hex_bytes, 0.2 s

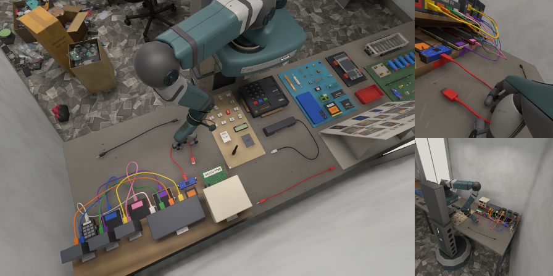R -63 890 317, 12 95 -29, -92 0 -38, 17, tips 17 24 107, 17 70 107, 7 43 72. Base. Camera 1690, 3 93 38, 100 -3 0

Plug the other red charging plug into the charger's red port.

8B180B8308168547D6CFD8008008007FF7F1804800800800800800800
